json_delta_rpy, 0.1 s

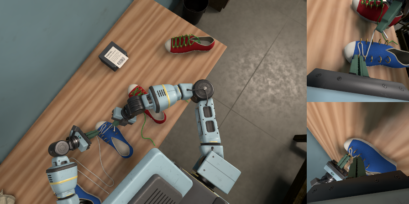R 550 -142 99, 25 61 -75, -79 -33 -53, 2. L 610 -43 61, -25 -65 -72, -97 15 20, 3. Base. Camera 350 -181 1175, 10 -16 -98, -80 -60 1

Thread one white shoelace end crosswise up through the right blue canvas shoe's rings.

{"right": {"position": {"x": -1.7, "y": -8.4, "z": -10.3}, "rotation": {"roll": 0.9, "pitch": 0.3, "yaw": -0.5}, "grip": 0.00}, "left": {"grip": 0.00}}
